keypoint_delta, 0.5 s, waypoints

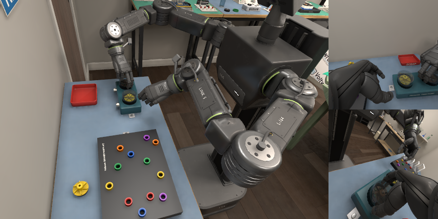R -110 518 697, 0 100 0, 56 0 -83, 56, tips 11 5 104, 20 74 105, 5 74 105, -9 36 47, -18 35 43. L -12 462 544, -31 82 47, 84 0 54, 24, tips 13 -14 105, 13 -64 105, 5 -37 62, -8 -34 56, -18 -33 50. Base. Camera 582, 7 69 72, 99 -11 0

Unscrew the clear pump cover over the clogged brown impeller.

R500500501577500521421501483t501494500i500506500m501507500r500498505l500499505 L500500501496500497504500502t500500500i500500500m500500500r500500500l500500500 B500500500
